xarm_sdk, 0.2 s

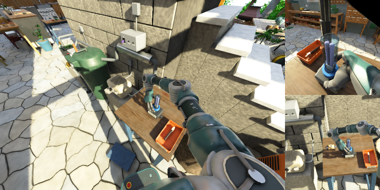R 490 -256 82, -43 -38 -82, -67 75 1, 73, tips 15 3 124, 24 91 126, 6 91 126, -10 41 66, -22 39 59. Base. Camera 129 -29 687, 62 -21 -75, -32 -95 0
arm.set_servo_cartesian([489.7, -255.9, 82.0, 179.3, -35.0, -137.9])
arm.set_gripper_position(649)
arm.move_thumb(14.6, 2.7, 124.4)
arm.move_index(23.9, 91.1, 125.8)
arm.move_middle(6.0, 90.7, 125.7)
arm.move_ring(-10.0, 40.6, 65.6)
arm.move_little(-21.6, 38.7, 59.3)
base.move(0.0, 0.0, 0.0)

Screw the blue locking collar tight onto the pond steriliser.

arm.set_servo_cartesian([488.0, -255.8, 81.4, 179.2, -34.9, -117.9])
arm.set_gripper_position(647)
arm.move_thumb(14.9, 2.2, 124.4)
arm.move_index(24.1, 91.5, 125.5)
arm.move_middle(6.0, 91.4, 125.6)
arm.move_ring(-10.0, 40.6, 65.1)
arm.move_little(-21.1, 39.1, 59.1)
